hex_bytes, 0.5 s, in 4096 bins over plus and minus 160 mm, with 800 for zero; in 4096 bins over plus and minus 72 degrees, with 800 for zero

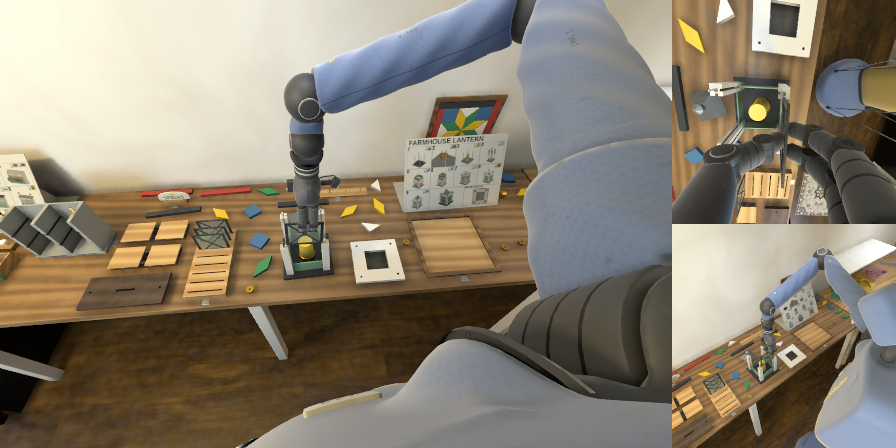R -85 623 520, -8 99 -7, 13 -6 -99, 0, tips 0 -9 175, 15 12 178, -15 12 178. Base. Camera 899, 0 77 64, 100 0 0

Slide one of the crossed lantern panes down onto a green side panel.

7C67FC87080585B7F5FFF800800800800800800800800800800800800
